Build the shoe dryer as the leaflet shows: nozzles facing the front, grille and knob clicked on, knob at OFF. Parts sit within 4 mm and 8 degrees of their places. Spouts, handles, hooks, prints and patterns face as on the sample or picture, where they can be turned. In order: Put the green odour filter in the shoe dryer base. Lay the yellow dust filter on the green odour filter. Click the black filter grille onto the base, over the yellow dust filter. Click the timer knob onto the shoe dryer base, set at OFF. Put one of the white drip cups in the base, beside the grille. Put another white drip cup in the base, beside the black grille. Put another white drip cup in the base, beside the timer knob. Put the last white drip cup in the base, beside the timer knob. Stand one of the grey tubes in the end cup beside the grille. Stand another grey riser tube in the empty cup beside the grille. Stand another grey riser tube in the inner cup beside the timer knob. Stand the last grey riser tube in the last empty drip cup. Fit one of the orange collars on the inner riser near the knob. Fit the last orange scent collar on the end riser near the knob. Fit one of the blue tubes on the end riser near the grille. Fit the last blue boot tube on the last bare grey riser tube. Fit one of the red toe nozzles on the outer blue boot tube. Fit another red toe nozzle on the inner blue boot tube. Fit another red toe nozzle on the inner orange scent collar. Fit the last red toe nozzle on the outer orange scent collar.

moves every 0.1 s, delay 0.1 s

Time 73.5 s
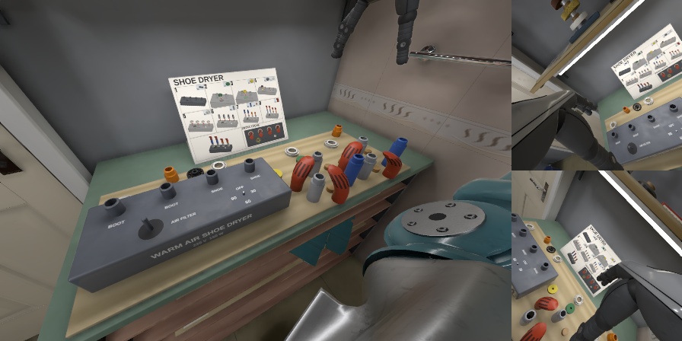C540 R553507347500600500433500574096t515488623i521606624m504606625e610503290 L469484294500600500567500426096t515512623i521394624m504394625e450476226

hold
L500499500
R500501500e502499500 L501496499e501497500
Re504497500 L501492499e501493500
R500501500e506495500 L501488499e502490499
Re506493500 L501486499e503488499
Re507492499 L501484500e504485498
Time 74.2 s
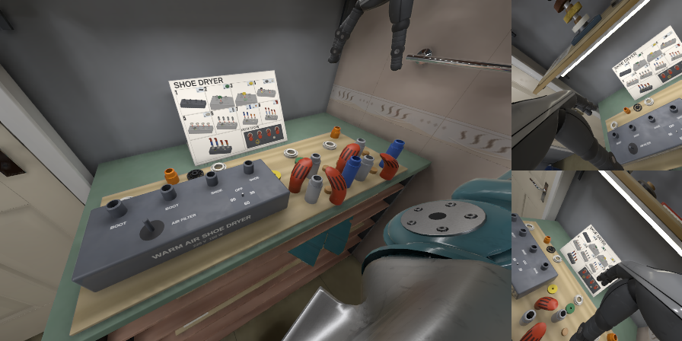C540 R552511349500600500433500574096t515488623i521606624m504606625e611505292 L468483295500600500567500426096t515512623i521394624m504394625e450476227

Re508491499 L500482500e504483498
Re508490499 L500481500e504482498
Re508490499 L500480500e504482498
Re508489498 L499480501e505482498
R500500500e507489498 L499481501e504482498
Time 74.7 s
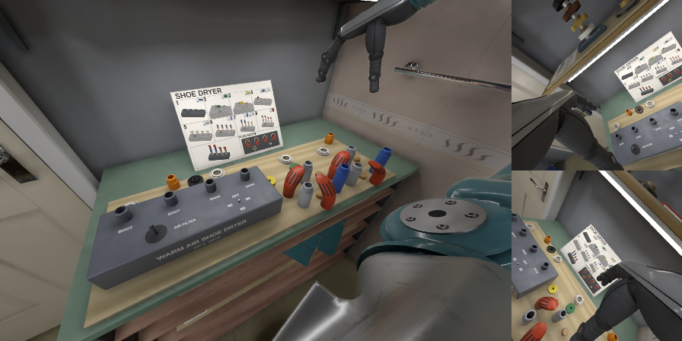C540 R549521352500600500433500574096t515488623i521606624m504606625e611510294 L465484298500600500567500426096t515512623i521394624m504394625e449478230

Re506489498 L500483501e504484498
Re505490498 L500485501e504486499
R500500500e504492498 L499488501e503489499
R500499500e503493498 L499491501e502491499
Re502495499 L499494501e502495500
